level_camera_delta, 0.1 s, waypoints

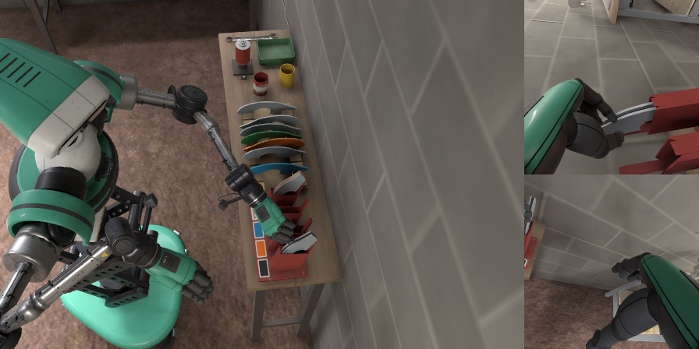R -134 1136 415, 0 100 0, 97 0 -26, 96, tips 15 -12 123, 21 106 124, 4 106 125, -13 107 122, -28 104 102. L 129 1364 633, 73 68 -2, -13 16 98, 5, tips 15 -32 124, 15 -61 125, 7 -43 74, -10 -41 65, -21 -40 59. Base. Camera 2384, 3 85 52, 100 -4 0

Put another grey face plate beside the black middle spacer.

R500500500500499500500 L505504501500500500501t500500500i500500500m500500499r500500499l500500500 B500499500
